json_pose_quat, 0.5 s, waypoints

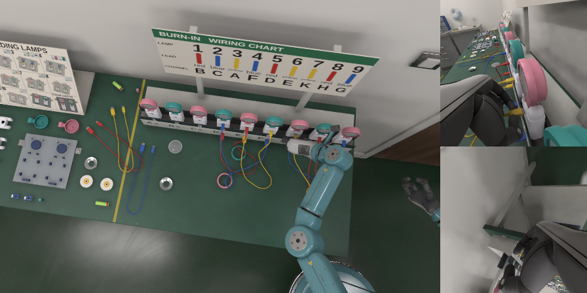R 583 -19 117, 71 58 40, 16 42 -89, 12, tips 17 28 107, 17 66 108, 6 44 75. L 662 415 133, 50 2 -86, 16 -99 7, 0, tips 14 -36 105, 19 -56 109, 6 -45 63. Base. Camera 290 642 1357, 24 3 -97, 14 -99 1
{"right": {"position": [0.583, -0.019, 0.117], "rotation": [0.790, -0.466, 0.291, -0.271], "gripper": 0.012, "thumb": [0.017, 0.028, 0.107], "index": [0.017, 0.066, 0.108], "middle": [0.006, 0.044, 0.075]}, "left": {"position": [0.662, 0.415, 0.133], "rotation": [0.011, 0.962, 0.085, 0.261], "gripper": 0.000, "thumb": [0.014, -0.036, 0.105], "index": [0.019, -0.056, 0.109], "middle": [0.006, -0.045, 0.063]}, "base": [0.000, 0.000, 0.000]}

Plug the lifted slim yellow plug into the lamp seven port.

{"right": {"position": [0.584, -0.019, 0.116], "rotation": [0.790, -0.466, 0.292, -0.270], "gripper": 0.011, "middle": [0.006, 0.043, 0.075]}, "left": {"position": [0.670, 0.413, 0.133], "rotation": [0.012, 0.962, 0.080, 0.261], "thumb": [0.020, -0.054, 0.095], "index": [0.023, -0.036, 0.094], "middle": [0.006, -0.045, 0.062]}}
